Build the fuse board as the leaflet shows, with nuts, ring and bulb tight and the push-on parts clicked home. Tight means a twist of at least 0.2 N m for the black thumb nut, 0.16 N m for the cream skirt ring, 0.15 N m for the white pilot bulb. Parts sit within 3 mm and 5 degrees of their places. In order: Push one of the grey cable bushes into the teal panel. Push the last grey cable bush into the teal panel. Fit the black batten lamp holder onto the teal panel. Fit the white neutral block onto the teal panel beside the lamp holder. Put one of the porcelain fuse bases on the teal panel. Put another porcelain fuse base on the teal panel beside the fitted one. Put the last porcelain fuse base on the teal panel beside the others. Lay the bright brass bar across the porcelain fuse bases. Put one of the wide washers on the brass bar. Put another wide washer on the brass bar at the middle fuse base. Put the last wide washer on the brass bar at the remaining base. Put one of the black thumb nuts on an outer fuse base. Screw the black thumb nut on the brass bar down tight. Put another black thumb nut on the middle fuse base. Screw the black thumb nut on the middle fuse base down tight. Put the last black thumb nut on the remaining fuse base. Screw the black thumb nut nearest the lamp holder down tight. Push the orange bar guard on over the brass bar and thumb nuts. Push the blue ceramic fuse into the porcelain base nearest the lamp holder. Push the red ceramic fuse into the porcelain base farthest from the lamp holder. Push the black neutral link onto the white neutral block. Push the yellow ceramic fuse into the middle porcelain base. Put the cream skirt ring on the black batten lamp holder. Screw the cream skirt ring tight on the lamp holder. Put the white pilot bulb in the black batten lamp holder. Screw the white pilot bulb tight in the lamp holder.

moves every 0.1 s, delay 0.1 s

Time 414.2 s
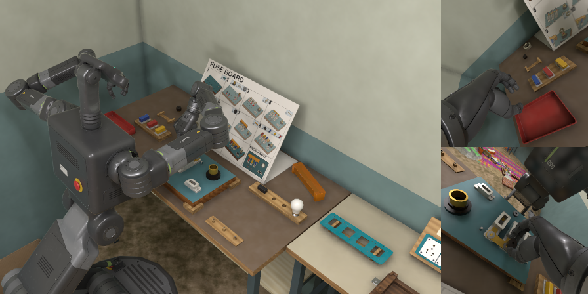C538 R472797634500600500434500425018t515531624i523564625m506563625r490542556l478542551e499742581 L394777696500600500425500433032t515477624i524430625m507430625r490460566l479461559e305757663

Rt502514496m500494498r500501500 L500499499
hold
hold
hold
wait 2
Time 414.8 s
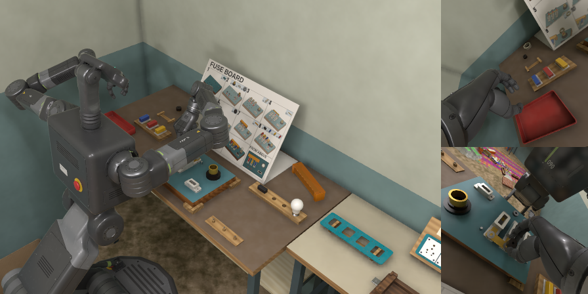C538 R472797634500600500434500425018t515531624i523564625m506563625r490543556l478542551e499742581 L394777696500600500425500433032t515477624i524430625m507430625r490460566l479461559e305757663

hold
R500499498
R500499497
R500499497
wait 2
